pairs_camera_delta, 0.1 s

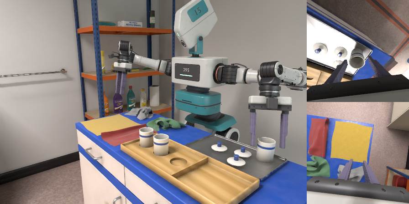R -193 -59 1286, -12 98 13, -60 -18 78, 40. L 402 146 786, -5 100 -1, 97 4 -23, 84. Base. Camera 404, -1 -97 -24

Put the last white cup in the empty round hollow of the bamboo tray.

R: position x=+0 y=+0 z=+0 | L: position x=-1 y=+12 z=+3 rotation rx=-0.1 ry=+0.1 rz=+0.1 | base forward=+0 left=+0 turn_left=+0.0
